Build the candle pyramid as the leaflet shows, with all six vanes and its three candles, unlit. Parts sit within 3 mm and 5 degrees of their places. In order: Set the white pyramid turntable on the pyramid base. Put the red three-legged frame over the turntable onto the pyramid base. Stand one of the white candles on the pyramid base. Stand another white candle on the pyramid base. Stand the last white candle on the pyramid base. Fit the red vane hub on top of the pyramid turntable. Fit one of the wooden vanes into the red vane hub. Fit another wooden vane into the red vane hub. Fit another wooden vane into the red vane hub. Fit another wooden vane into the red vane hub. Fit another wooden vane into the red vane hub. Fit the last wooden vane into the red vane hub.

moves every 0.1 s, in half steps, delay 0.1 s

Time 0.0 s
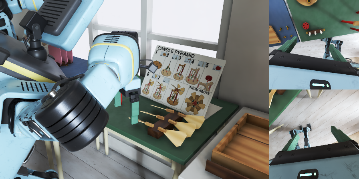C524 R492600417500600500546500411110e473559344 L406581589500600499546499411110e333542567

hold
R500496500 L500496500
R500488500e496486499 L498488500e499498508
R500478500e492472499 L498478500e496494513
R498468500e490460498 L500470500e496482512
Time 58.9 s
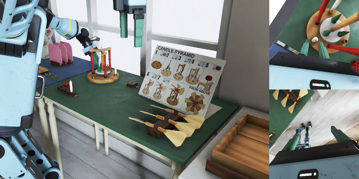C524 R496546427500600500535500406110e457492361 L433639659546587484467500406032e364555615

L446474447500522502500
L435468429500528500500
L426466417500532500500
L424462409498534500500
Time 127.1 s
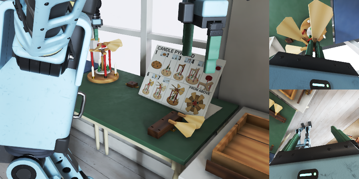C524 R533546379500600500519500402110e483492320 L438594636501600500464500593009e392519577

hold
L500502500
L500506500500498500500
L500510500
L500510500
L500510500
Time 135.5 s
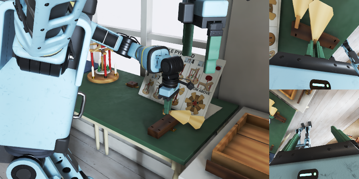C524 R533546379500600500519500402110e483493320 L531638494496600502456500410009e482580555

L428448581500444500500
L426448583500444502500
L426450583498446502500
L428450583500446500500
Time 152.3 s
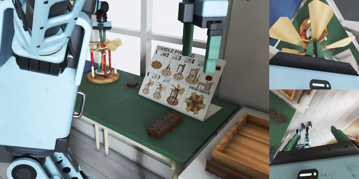C524 R533546379500600500519500402110e482492320 L447601647499600498599500486009e406530585

L500500500
hold
hold
hold
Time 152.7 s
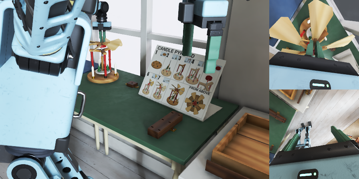C524 R533546379500600500519500402110e483492320 L447601647499600498599500486009e406530585

hold
hold
hold
L502500500500502500500
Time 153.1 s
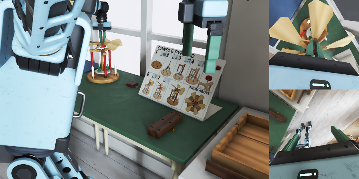C524 R533546379500600500519500402110e483492320 L447601647499600498599500486009e406530585

L502500498500506500500
L502500498500508500500
L502500500500506500500
hold
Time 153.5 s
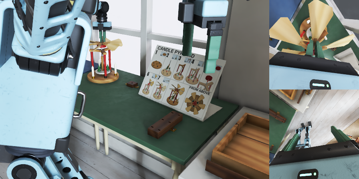C524 R533546379500600500519500402110e483492320 L447601647499600498598500482009e406530585

hold
hold
L500500500500500500511
hold
hold
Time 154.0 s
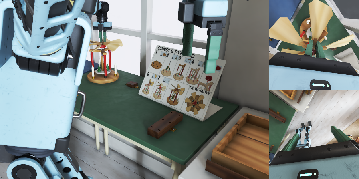C524 R533546379500600500519500402110e482492320 L447601647499600498598500481020e406531585

hold
hold
hold
L498482500
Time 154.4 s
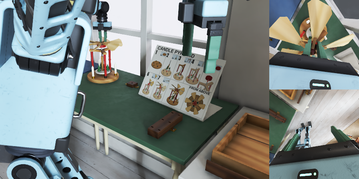C524 R533546379500600500519500402110e483492320 L447601647499600498598500481020e406531585

L499462496500500500540
L499458482
L500468464
L499480441
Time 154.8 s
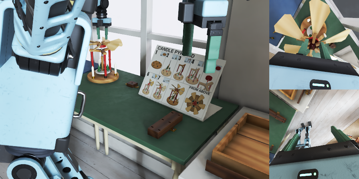C524 R533546379500600500519500402110e482492320 L447593643499600498598500481053e402526583

L499490419
L498494398
L499494384
L499494380
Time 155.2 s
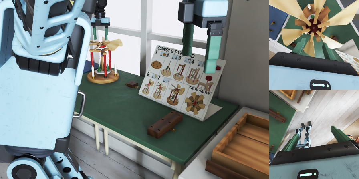C524 R533546379500600500519500402110e483492320 L446591622499600499598501481060e390515575

L499494382
L499494394
L499496409e467480466
L499496429
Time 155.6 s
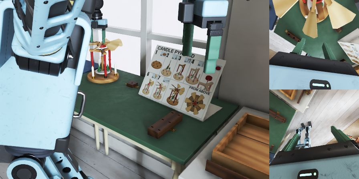C524 R533546379500600500519500402110e483492320 L445590599499600499598501482060e381508566

L500496451
L500498474
hold
hold
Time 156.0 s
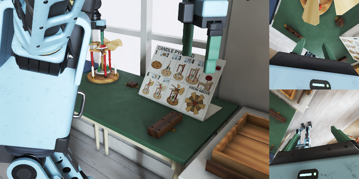C524 R533546379500600500519500402110e483492320 L445590592499600498598500482060e379506564

L500502500
hold
hold
hold
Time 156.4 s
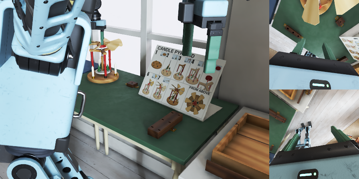C524 R533546379500600500519500402110e482492320 L445590592499600498598500482060e379507564

hold
hold
hold
hold
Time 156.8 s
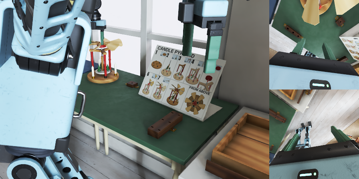C524 R533546379500600500519500402110e482492320 L445590592499600498598500482060e379507564

hold
hold
hold
hold
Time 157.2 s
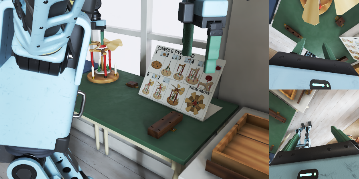C524 R533546379500600500519500402110e482492320 L445590592499600498598500482060e379507564

done
